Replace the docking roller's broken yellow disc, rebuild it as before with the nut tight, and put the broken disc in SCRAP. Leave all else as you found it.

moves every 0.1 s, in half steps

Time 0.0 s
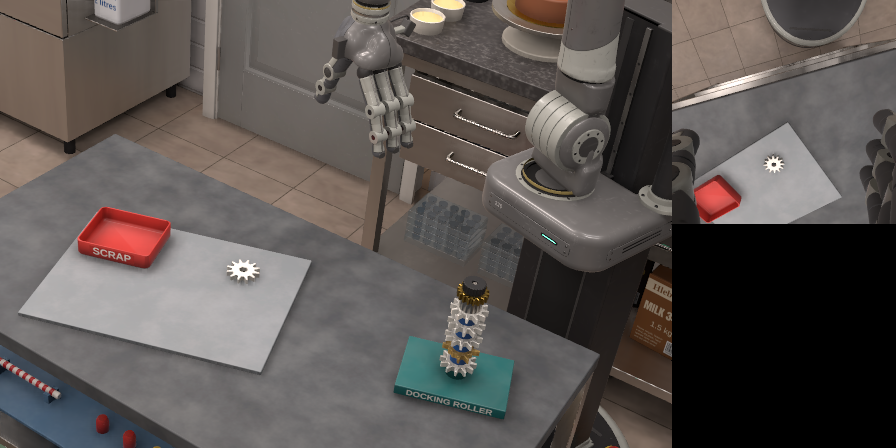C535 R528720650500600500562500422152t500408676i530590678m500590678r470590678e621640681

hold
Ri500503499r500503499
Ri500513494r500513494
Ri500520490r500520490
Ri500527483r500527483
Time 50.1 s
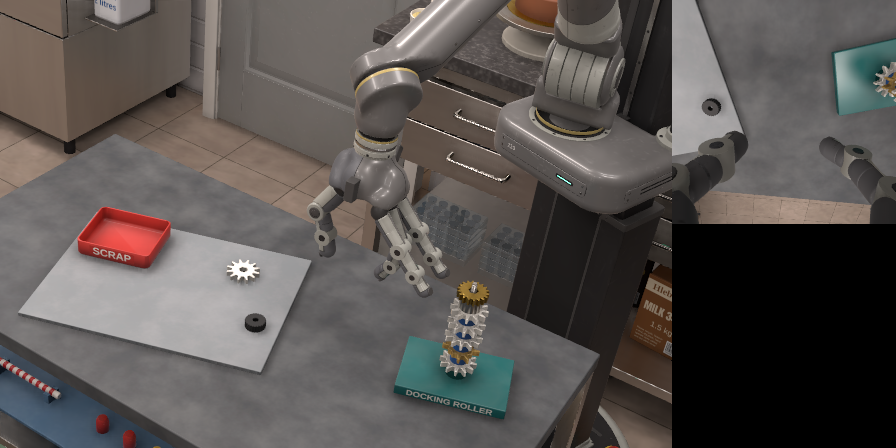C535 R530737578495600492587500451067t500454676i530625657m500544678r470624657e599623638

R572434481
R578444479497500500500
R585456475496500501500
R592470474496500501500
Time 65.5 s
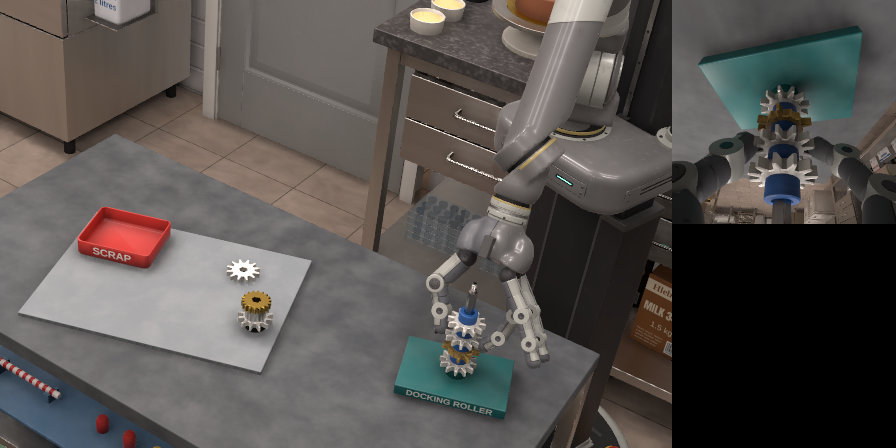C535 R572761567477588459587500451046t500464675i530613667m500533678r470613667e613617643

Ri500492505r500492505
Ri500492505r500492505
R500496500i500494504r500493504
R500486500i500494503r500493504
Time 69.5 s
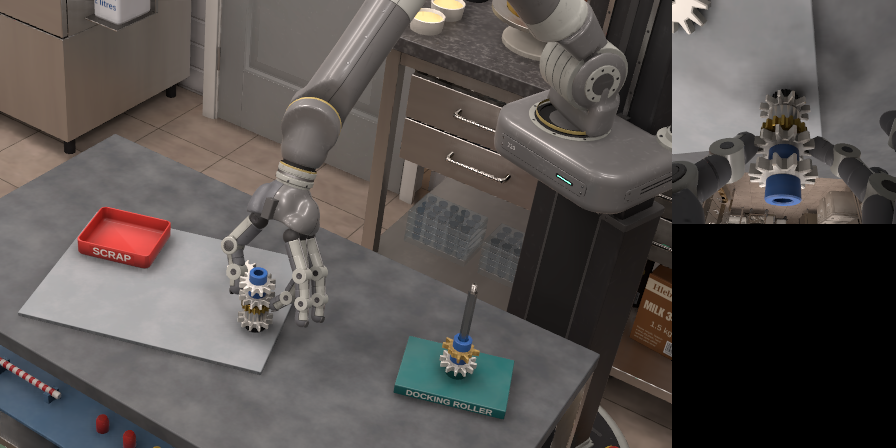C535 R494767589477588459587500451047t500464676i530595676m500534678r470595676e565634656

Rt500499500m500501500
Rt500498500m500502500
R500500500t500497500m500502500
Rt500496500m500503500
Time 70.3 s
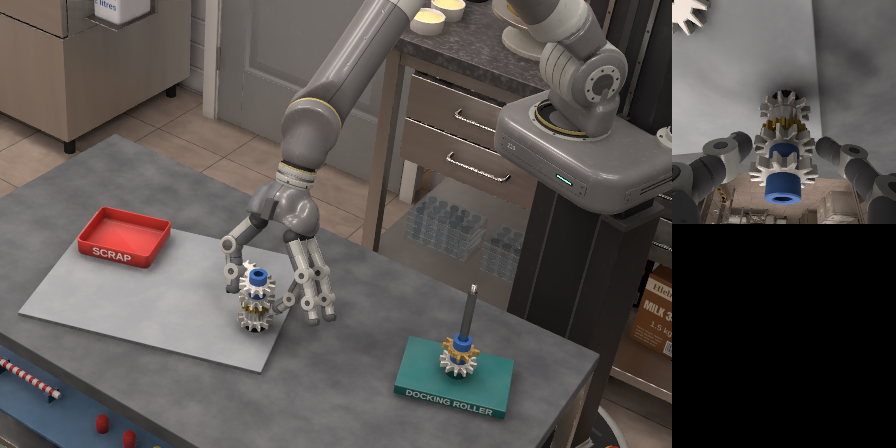C535 R493767589477588459587500451059t500458676i530614666m500540678r470613666e565634656

Ri500511491r500513490
Ri500508493r500509493
Ri500504496
Ri500503497r500504496
Rr500503497
R500498500
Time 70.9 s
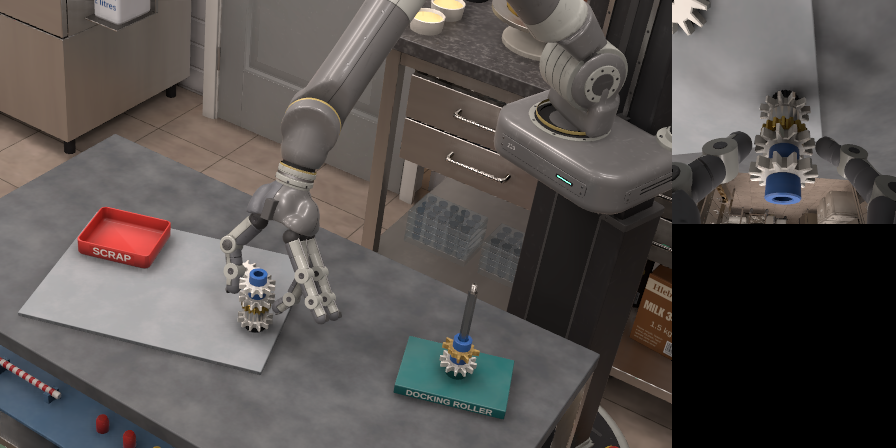C535 R493767589477588459587500451059t500458676i530619662m500540678r470622659e565634656

R500490500i500503497r500504496
R500476500i500503497r500504496e511488506
R501452501i500503497e523478511
R501432501e536468510
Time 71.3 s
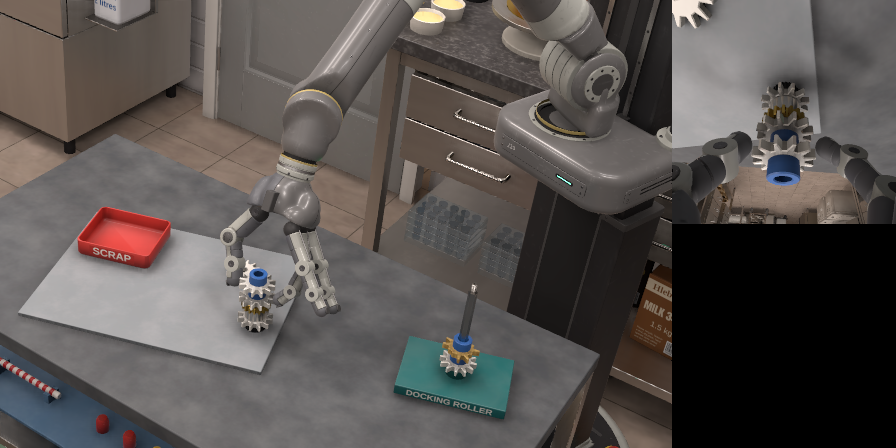C535 R493762589477588459587500451059t500458676i530616664m500540678r470622659e568632658

R501420501i500505496
R498420504
R495436518i500506495
R493454531i500505496
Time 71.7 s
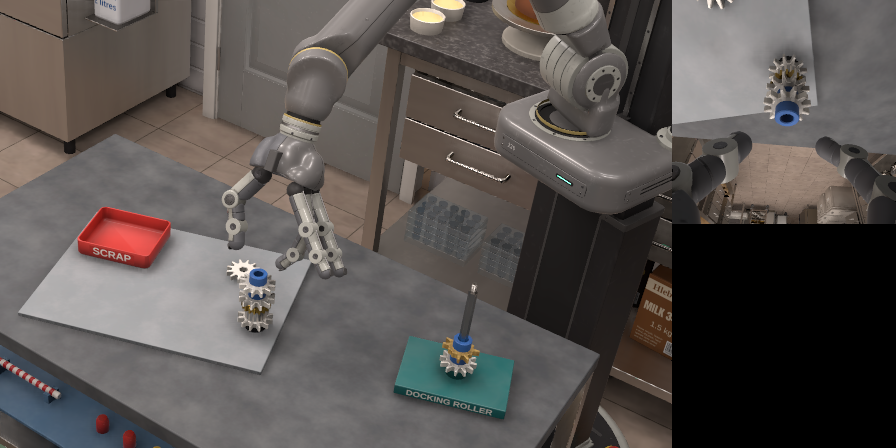C535 R493745591477588459587500451059t500458676i530620661m500540678r470622659e576625660

R491474532i500504496
R493488525i500503497
R498496513
hold
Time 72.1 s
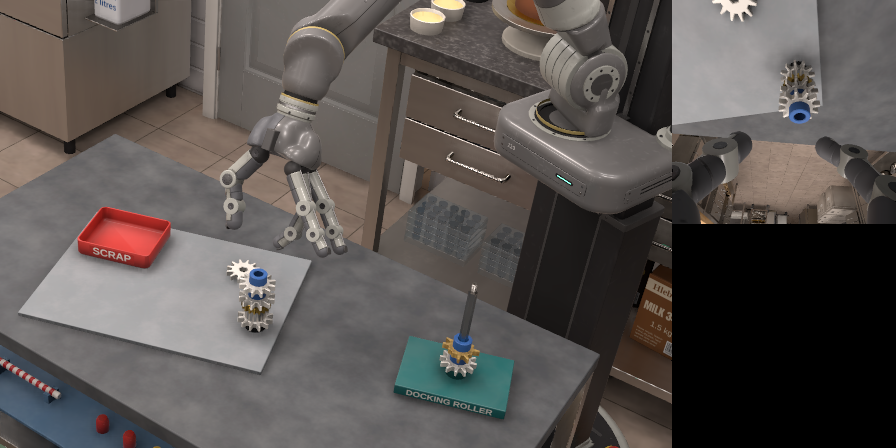C535 R492742596477588459587500451059t500458676i530624657m500540678r470622659e578623664

R500500500
hold
hold
Rt500492503m500507502
Rt500476505m500523504
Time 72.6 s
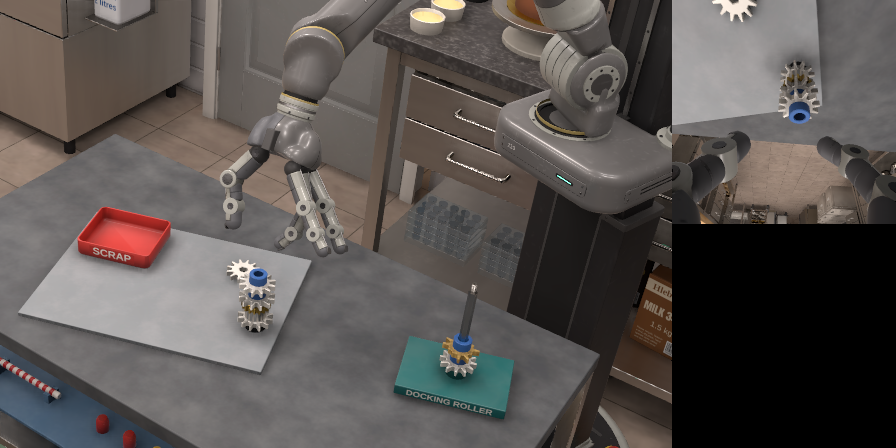C535 R492742596477588459587500451068t500454677i530624657m500545680r470622659e578623664

Rt500461503m500539502
Rt500458498m500537498
Rt500472496m500527496
Rt500485496
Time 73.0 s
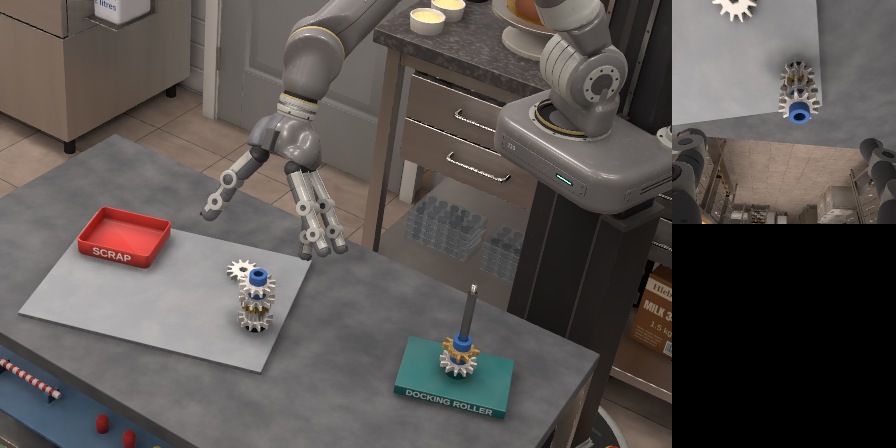C535 R492742596477588459587500451152t500412678i530624657m500587679r470622659e578623664

Rm500506498
hold
Rt500502499m500496500r500503497
R500492503t500511499m500488500
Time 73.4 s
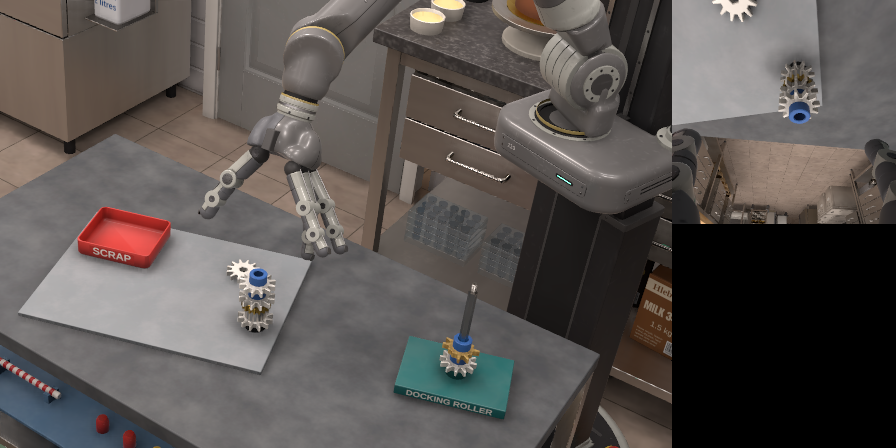C535 R492742596477588459587500451152t500411677i530624657m500587679r470622660e578623664

R500486506
R497492511506500497500t500510499m500490499r500503497
R495506518510500493500t500508499m500490499
R491530529516500491500t500507500m500489500
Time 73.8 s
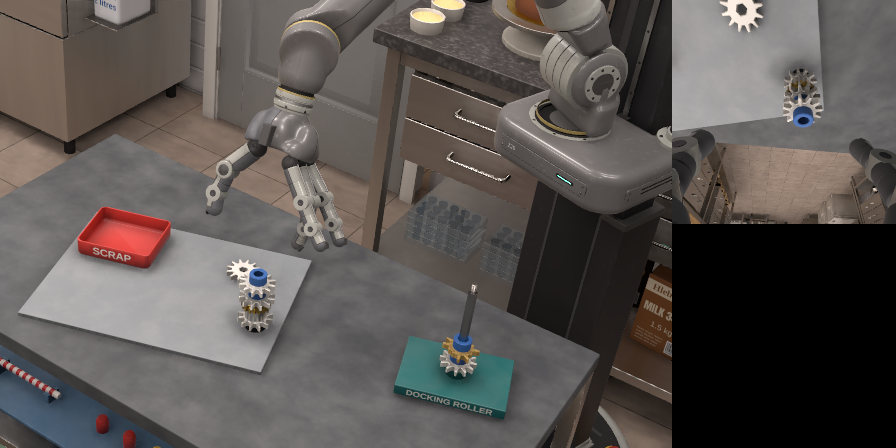C535 R491741600480591463587500451125t500423676i530624657m500572678r470621661e579623663

R489548542522500488500t500507500m500488500
R486560550525500486500t500507500m500488500
R486564553529500485500t500507500m500488500
R486566556531500483500t500508500m500488500
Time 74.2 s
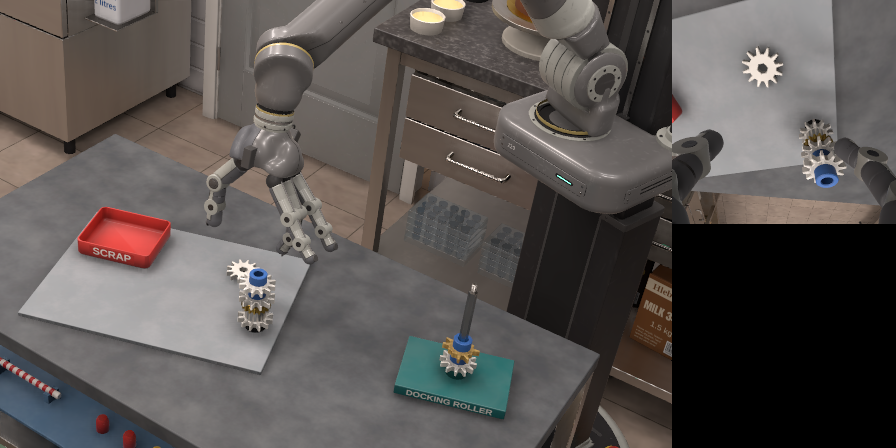C535 R489755611490598482587500452103t500431676i530624657m500557678r470621661e571629656

R487566555529502485500t500508500m500488500e461548454
R489560548526502487500t500509500m500488495
R490552536520500490500t500509499m500488489
R493538522513500494500t500510500m500494493
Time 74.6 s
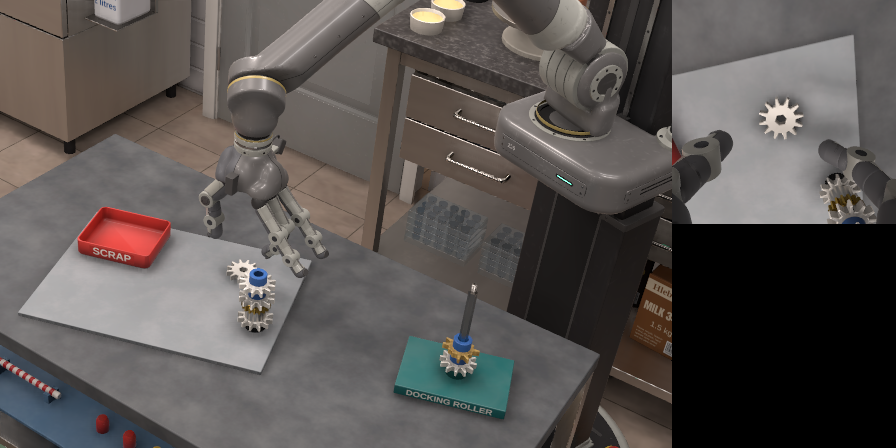C535 R486767621500600499587499451077t500441676i530624657m500541670r470621661e563639649

R498526510t500510500m500496494
R501514501t500510499
Rt500511492m500499497
Rt500511488
